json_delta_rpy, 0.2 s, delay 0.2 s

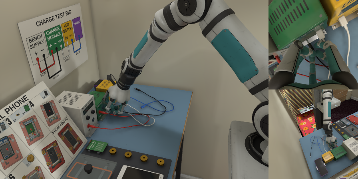R 684 -272 37, 44 3 -90, -90 -7 -44, 0, tips 0 -1 127, 18 -6 147, 9 9 132, -8 7 133, -17 -4 146. Base. Camera 272 520 647, 30 -81 -50, -94 -33 -4

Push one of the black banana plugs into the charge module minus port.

{"arm": {"position": {"x": 1.7, "y": 0.0, "z": 0.4}, "little": {"little_x": -2.5, "little_y": -1.6, "little_z": 0.2}}}
